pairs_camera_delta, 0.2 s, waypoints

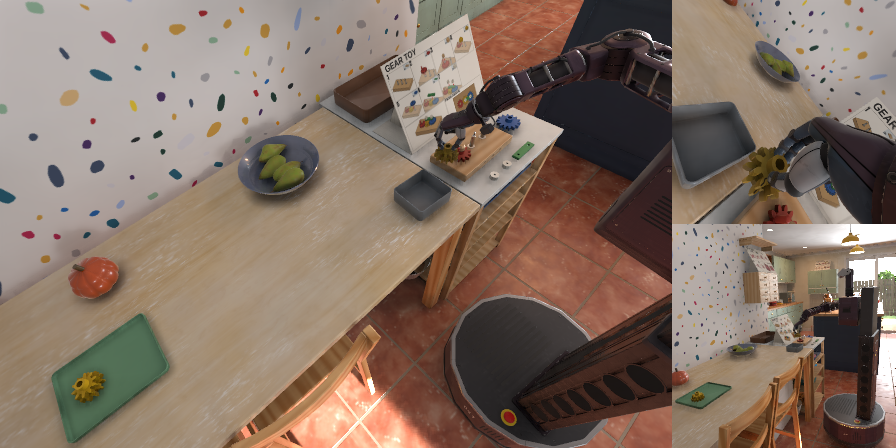R 318 -222 939, 11 58 81, -88 -32 35, 18, tips 13 24 104, 20 54 105, 5 54 105, -9 36 47, -18 35 43. Base. Camera 809, -11 -58 -81

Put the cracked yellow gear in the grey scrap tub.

position x=-40 y=+36 z=-20 rotation rx=-0.8 ry=-4.6 rz=-5.5 grip=-15 thumb thumb_x=+1 thumb_y=+10 thumb_z=-3 index index_x=+0 index_y=-6 index_z=-2 middle middle_x=+0 middle_y=-3 middle_z=-2 ring ring_x=+0 ring_y=+0 ring_z=+0 little little_x=+0 little_y=+0 little_z=+0 | base forward=+0 left=+0 turn_left=+0.0
